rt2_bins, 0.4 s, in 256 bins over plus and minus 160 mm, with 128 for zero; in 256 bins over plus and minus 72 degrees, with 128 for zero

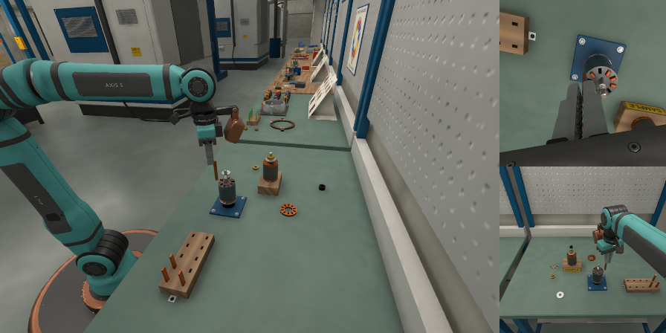R 451 228 215, 0 -1 -100, -60 80 -1, 4. Camera 829 -254 555, -38 76 -52, 90 43 -3

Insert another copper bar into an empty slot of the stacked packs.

0 126 133 113 128 128 126 255
